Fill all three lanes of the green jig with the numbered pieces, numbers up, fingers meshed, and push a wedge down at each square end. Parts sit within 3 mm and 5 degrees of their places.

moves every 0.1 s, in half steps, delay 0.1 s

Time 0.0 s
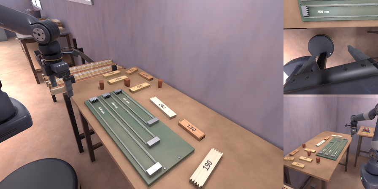C533 R420591393499600501580501440110e342499398

hold
B501498499
B503491496
B507482493
B510473489
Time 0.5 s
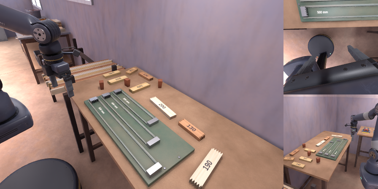C533 R422591392500600501579501439110e344499397

B513465486
B516458483
B518451480
B519445478
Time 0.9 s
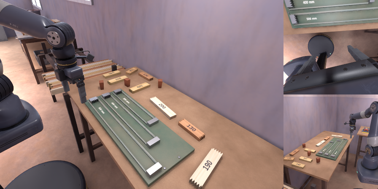C533 R439591382500600501576501436110e360499392

B521442477
B522438475
B522437474
B523436474
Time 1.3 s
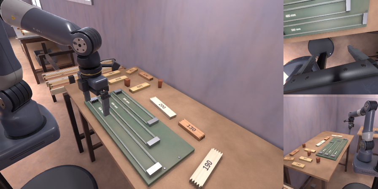C533 R465591364499600501572501430110e386499381

B523437474
B522440475
B520444477
B518448479
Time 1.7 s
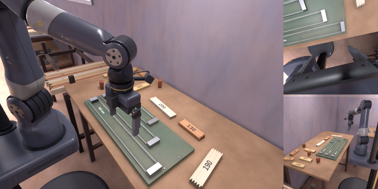C533 R491591344499600501566501425110e413499366

B516454481
B515460484
B512469488
B509476491
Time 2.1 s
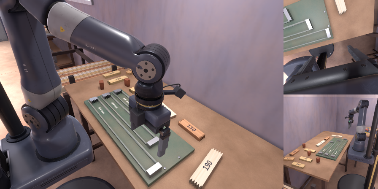C533 R508591329499600501562501421110e433499354

B505485494
hold
hold
hold
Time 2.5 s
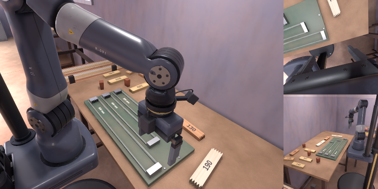C533 R512591324499600501560501420110e439499350

hold
hold
E508502
E531506
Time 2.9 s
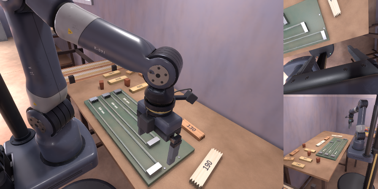C533 R512591324500600501561501420110e439499350

E564512
E596518
E618522
E624523
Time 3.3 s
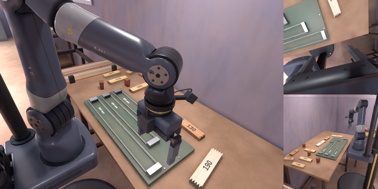C533 R512591324500600501561501420110e439499350

E612521
E584516
hold
hold
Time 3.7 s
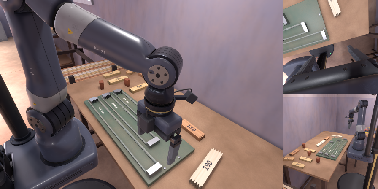C533 R512591324500600501561501420110e439499350

hold
hold
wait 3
R500502520
R500506543500500500497
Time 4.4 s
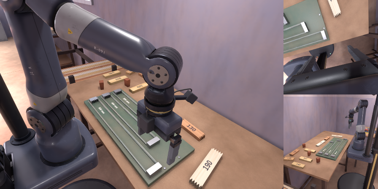C533 R512591324500600501561501420110e439499350

R502508570
R502512592
R502514605
R502514610501498498496
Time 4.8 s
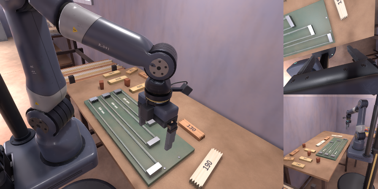C533 R512593339499600500560501420107e437498352

R502514610
R500514608
R500514611
R499514610503500500495
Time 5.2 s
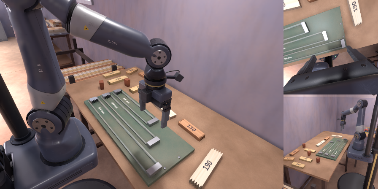C533 R512596363500600500561500421103e438498355

R499516610
R496516610
R493516611
R492514610502500501496
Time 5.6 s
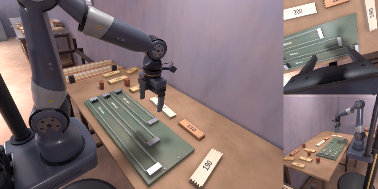C533 R511600387500600500561500421098e443499360

R490514608
R487516609
R484516609503498500500
R483516608503498500495
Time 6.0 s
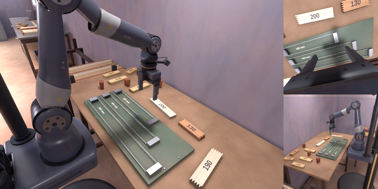C533 R508603411499600500561500421094e449502369

R480516608
R477516606
R472516605
R470516605501500498495
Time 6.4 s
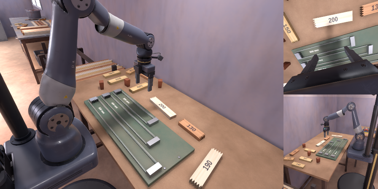C533 R504607434500600500562500421089e453506381

R468516601
R465516602502500501497
R460518601
R458518597
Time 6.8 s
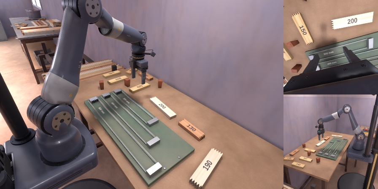C533 R496611457500600500562500421081e455512395

R454516596503498500500
R451516596503498500495
R447516593
R445516591
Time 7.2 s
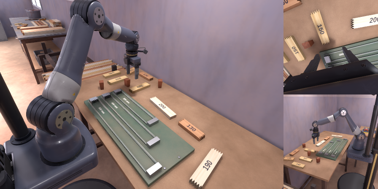C533 R486615479500600500562500422076e453521409

R445516589
R442518589500500500495
R441520586
R441522583
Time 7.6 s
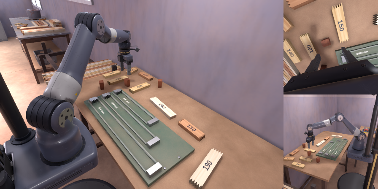C533 R473619500500600499562499422071e449533423

R442530579
R447538573502498501497
R464540550
R482534524
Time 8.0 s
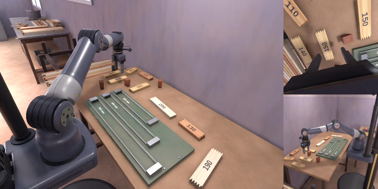C533 R461626518500600499563499422068e444552436

R492518507503500500500
hold
hold
hold
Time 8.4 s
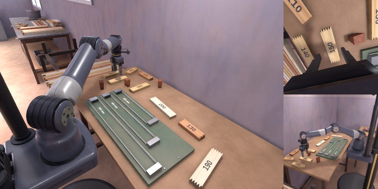C533 R458631521500600500563500422068e443558439

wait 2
R500496497
R501496496
R501496496
hold
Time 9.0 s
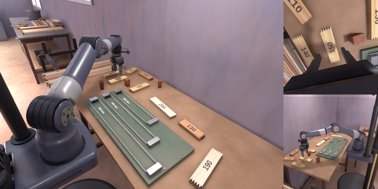C533 R458631521500600500563500422068e443557438

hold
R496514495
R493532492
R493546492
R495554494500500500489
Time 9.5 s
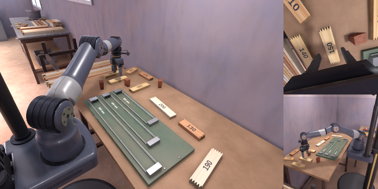C533 R458634520500600500563500422068e443557438

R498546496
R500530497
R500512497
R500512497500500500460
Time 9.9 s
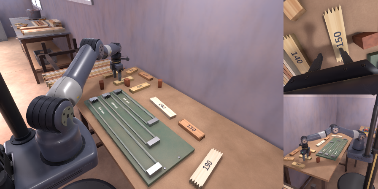C533 R457643520500600500563500422057e443560440

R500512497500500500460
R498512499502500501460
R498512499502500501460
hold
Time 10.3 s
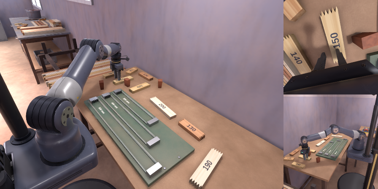C533 R457643520501600499563499422031e443561440

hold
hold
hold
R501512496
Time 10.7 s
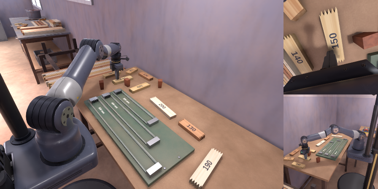C533 R457643520500600500563500422000e442561440

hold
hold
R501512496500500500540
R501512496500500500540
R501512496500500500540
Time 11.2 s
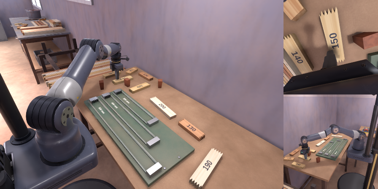C533 R457643520500600500563500422002e443561440

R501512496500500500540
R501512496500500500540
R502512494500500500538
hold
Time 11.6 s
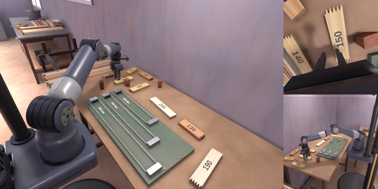C533 R457643520500600500563500422039e442561440

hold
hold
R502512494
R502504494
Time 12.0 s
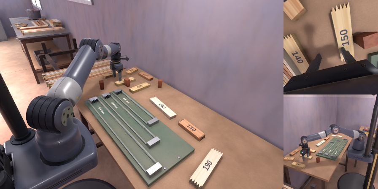C533 R457643520500600500563500422067e442561440

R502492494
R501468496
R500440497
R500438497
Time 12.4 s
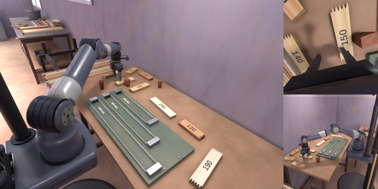C533 R457641520500600500563500422068e443559439

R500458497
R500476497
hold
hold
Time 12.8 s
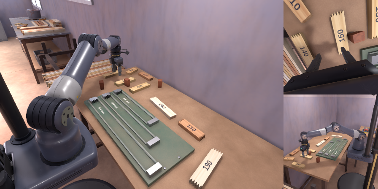C533 R457631520500600500563500422068e442555437

hold
hold
R517498498501500498500
R535498497502502497500
R554500496504502495500
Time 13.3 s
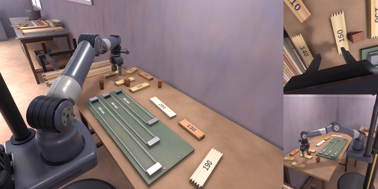C533 R458631520501600501563500422068e443555437

R565506494505502494500
R566520493505504494500
R556534495505502494500
R535544497504502495500
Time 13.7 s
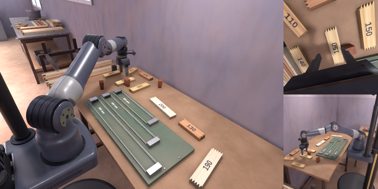C533 R472633519504600504561500421068e448556437

R517546498502502497489
R505538496
R502528497
R500514497
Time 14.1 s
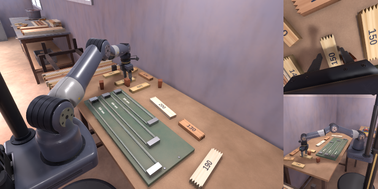C533 R477643519507600505560500420057e451560438

hold
hold
R500496497500500500460
R500498497500500500460
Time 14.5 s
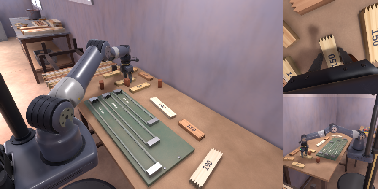C533 R477645519507600505560500420057e451561438

R500498497500500500460
R500498497500500500460
R500498497500500500490
R500498497500500500490
R500498497500500500490
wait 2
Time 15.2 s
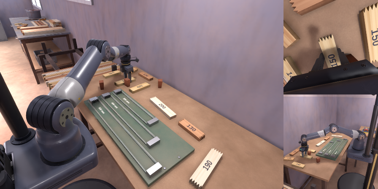C533 R477645519507600505560500420044e451561438

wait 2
R497480500
R496460502
R493434502
R491418495500504500500
R486420469500516500500
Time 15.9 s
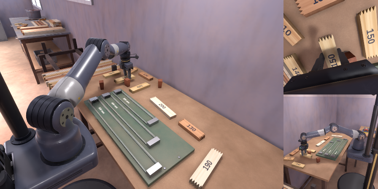C533 R476637520507600505560500420044e450558437

R481438440500528500500
R477462415500538500500
R478486397500544500500
R478496390499546502500
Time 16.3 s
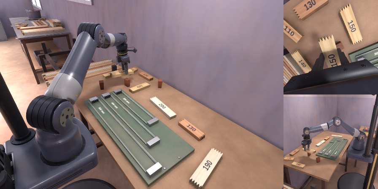C533 R472624508508600504543500410044e447539428

R477498389499546502500
R476498391500546500500
R474498392500546500500
R473500394499546502500
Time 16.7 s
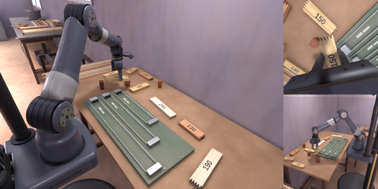C533 R468624485509600501509500400044e443521413

R474500396499546502500
R472498398499546502500
R472498395500546500500
R472498398500546500500
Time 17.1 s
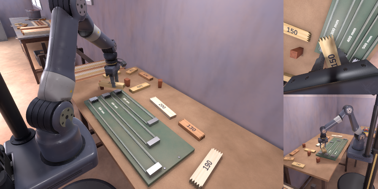C533 R462624462508600498474500404044e440511400

R471498397499548502500
R472498398499548502500
R474502399500546500500
R475512405500542500500
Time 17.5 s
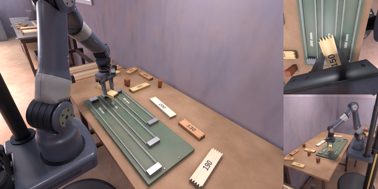C533 R456624439507600495441500419044e436504386

R477524415499538502500
R486534446499524502500
R494534475500510500500
R498522493
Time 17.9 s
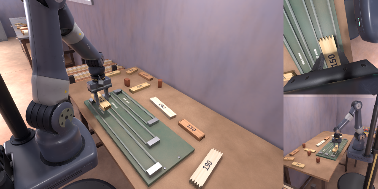C533 R451628422505600493422500438044e434501378

hold
hold
R501498498
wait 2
R501500498
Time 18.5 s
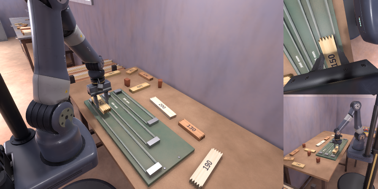C533 R451631421505600493421500439044e435502381

hold
R500500500
R500500500
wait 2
R500516497500502500500
R498534496
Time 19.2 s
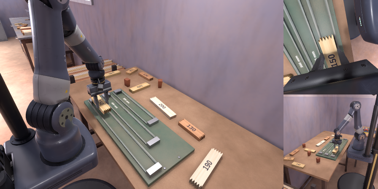C533 R451632421505600493421500439044e435502381

R496538502500502500500
R495532506
R491518511
R489504514
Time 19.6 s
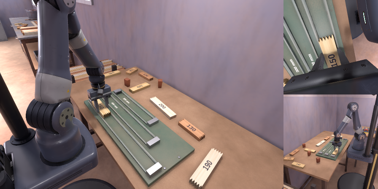C533 R450639422506600492420500440044e437505389

R490500513
R495500506500500500524
hold
hold
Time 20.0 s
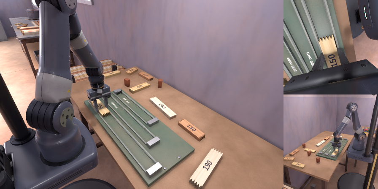C533 R449640424505600492420499440045e436506391

hold
hold
hold
hold
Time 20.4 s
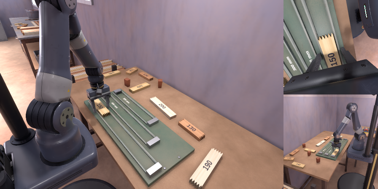C533 R448640424506600492420500440068e436506391

hold
R501480498
R506462505500494500500
R525456529502478501500
R545462557502462501500
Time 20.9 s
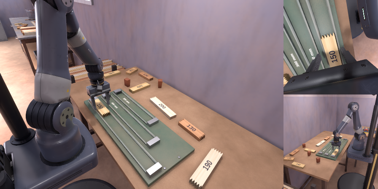C533 R449635426506600493423500436068e435504388

R558474572502452501500
R565486580502444501500
R565494583500442503500
R565496583500442503500
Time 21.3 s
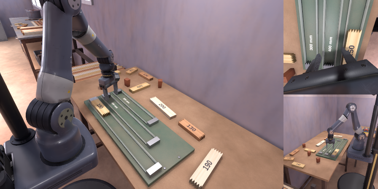C533 R462630443506600496452500412068e439506391

R563498582503442502500
R563500582503442502500
R565500583500442503500
R565500583500442503500
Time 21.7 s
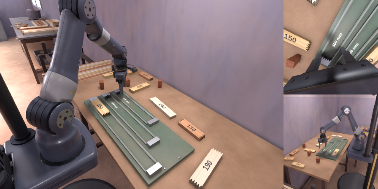C533 R476630462504600499495500400068e447514402

R565500583500442503500
R565500583500442503500
R562498580499442502500
R558498575499446502500
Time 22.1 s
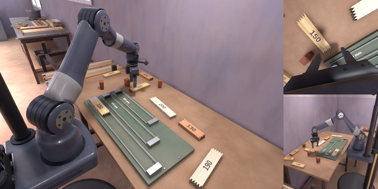C533 R490630481501600500539500408068e456526414

R545498557502458501500
R532498537502472501500
R515498517500486500500
hold
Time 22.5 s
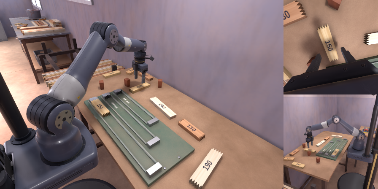C533 R499630493499600500563500422068e463540422

hold
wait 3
R500496497
hold
R498496496
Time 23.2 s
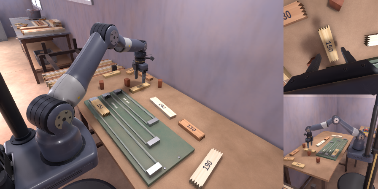C533 R499631493500600500563500423068e463541423

hold
hold
hold
R499514502
R498532503501500498500
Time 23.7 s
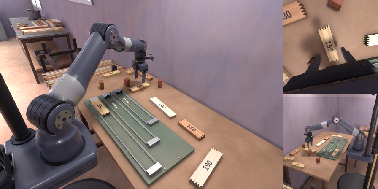C533 R499630493500600500563500423068e463540423

R497548500
R498556499500498500489
R498548499
R500532497
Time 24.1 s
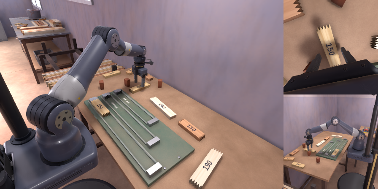C533 R499640494500600500564500423068e464545425

R500514497
hold
hold
R500498497503500500460
